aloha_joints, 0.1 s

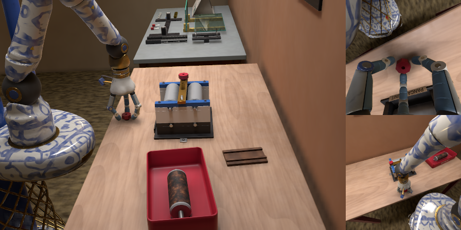R joints -17 18 40 134 -21 34 19, 253 258 20, 1 0 -100, 59 81 0, 43, tips 0 -30 146, 26 14 147, -26 15 146. Torso joints 467. Base. Camera 934 -811 627, -38 81 -44, 92 39 -6
[-0.292, 0.312, 0.706, 2.332, -0.370, 0.597, 0.338, 0.31, 0.000, -0.030, 0.146, 0.026, 0.014, 0.147, -0.026, 0.015, 0.146, 0.467, 0.000, 0.000, 0.000]

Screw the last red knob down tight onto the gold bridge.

[-0.291, 0.311, 0.706, 2.331, -0.369, 0.598, 0.337, 0.28, 0.000, -0.028, 0.146, 0.023, 0.013, 0.147, -0.024, 0.014, 0.146, 0.467, 0.000, 0.000, 0.000]
